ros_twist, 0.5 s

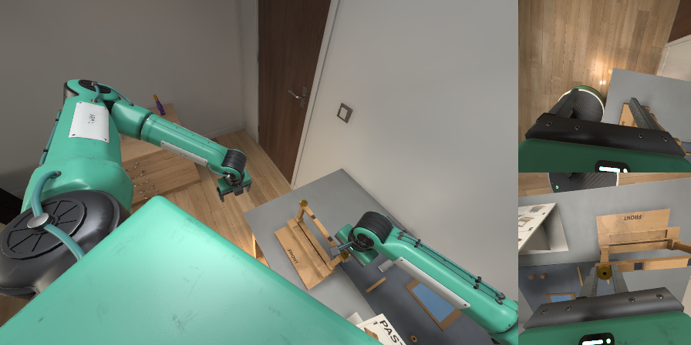R 442 -100 260, -1 0 -100, 43 90 0, 26. L 417 342 312, 8 15 -98, 86 -51 -1, 97. Base. Head 32 50. Camera 120 43 934, 54 34 -77, 53 -85 0

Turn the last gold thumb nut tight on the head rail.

right_twist: {linear: {x: -0.001, y: 0.001, z: 0.000}, angular: {x: 0.00, y: -0.01, z: -1.97}}
right_gripper: {position: 0.022}
left_twist: {linear: {x: 0.000, y: 0.000, z: 0.000}, angular: {x: 0.00, y: 0.00, z: 0.00}}
left_gripper: {position: 0.097}
cmd_vel: {linear: {x: 0.000, y: 0.000}, angular: {z: 0.000}}
head: {pan: 0.00, tilt: 0.00}
